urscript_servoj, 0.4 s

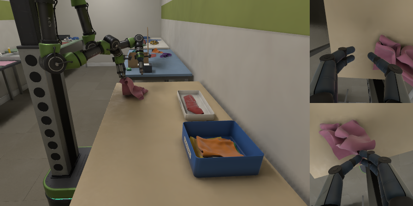R joints -42 -12 119 18 -69 141, 352 40 164, 15 -2 -99, -23 -97 -1, 0, tips 0 -7 145, 12 4 147, -12 4 146. L joints 18 1 101 41 -107 81, 470 272 131, 8 0 -100, 0 -100 0, 30, tips 0 24 146, 12 -23 147, -12 -23 147. Torso joints 732. Base. Camera 497 -1219 524, 4 91 -40, 100 -5 0
servoj([-0.7247, -0.2133, 2.0822, 0.3073, -1.2104, 2.4592]) # right
rq_move(255) # right
set_thumb([0.000, -0.007, 0.145]) # right
set_index([0.012, 0.004, 0.147]) # right
set_middle([-0.012, 0.004, 0.146]) # right
servoj([0.3192, 0.0217, 1.7574, 0.7228, -1.8669, 1.4126]) # left
rq_move(195) # left
set_thumb([0.000, 0.024, 0.146]) # left
set_index([0.012, -0.023, 0.147]) # left
set_middle([-0.012, -0.023, 0.147]) # left
set_torso([0.732])
set_base([0.000, 0.000, 0.0000])

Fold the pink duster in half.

servoj([-0.6315, -0.2454, 2.1730, 0.3586, -1.2898, 2.3232]) # right
set_thumb([0.000, 0.021, 0.128]) # right
set_index([0.012, -0.019, 0.133]) # right
set_middle([-0.012, -0.017, 0.134]) # right
set_middle([-0.012, -0.024, 0.147]) # left
set_base([0.000, 0.000, 0.0002])
